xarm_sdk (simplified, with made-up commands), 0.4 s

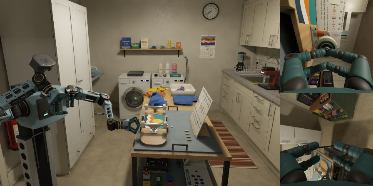R 540 -228 392, 79 0 -61, -57 -36 -74, 30, tips 19 -23 109, 19 23 109, -19 23 109, -19 -23 109. L 629 345 107, 92 38 0, 0 0 100, 3, tips 19 10 108, 19 -9 109, -19 -6 107, -19 5 107. Base. Camera 1278 -896 738, -45 85 -26, 89 46 -1
right.set_servo_cartesian([540.1, -228.4, 392.1, -129.6, -16.7, -76.5])
right.set_gripper_position(228)
right.move_thumb(18.6, -22.9, 108.8)
right.move_index(18.6, 23.3, 109.1)
right.move_middle(-18.6, 23.2, 109.2)
right.move_ring(-18.6, -23.0, 108.9)
left.set_servo_cartesian([628.5, 345.1, 106.8, 89.8, -0.1, 112.6])
left.set_gripper_position(24)
left.move_thumb(18.6, 9.9, 108.4)
left.move_index(18.6, -9.4, 108.6)
left.move_middle(-18.6, -5.5, 107.1)
left.move_ring(-18.6, 5.3, 107.2)
base.move(0.0, 0.0, 0.0)

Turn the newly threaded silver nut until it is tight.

right.set_servo_cartesian([540.1, -228.3, 391.9, -129.6, -16.7, -76.5])
right.set_gripper_position(231)
right.move_thumb(18.6, -22.8, 108.4)
right.move_index(18.6, 23.2, 109.2)
right.move_middle(-18.6, 23.5, 109.8)
right.move_ring(-18.6, -23.3, 109.0)
left.set_servo_cartesian([625.9, 353.9, 90.5, 90.9, -60.8, 111.9])
left.set_gripper_position(0)
left.move_thumb(18.6, 2.9, 103.5)
left.move_index(18.6, 1.6, 100.6)
left.move_middle(-18.6, 2.3, 101.2)
left.move_ring(-18.6, -2.5, 101.3)
base.move(-0.1, 0.0, 0.0)
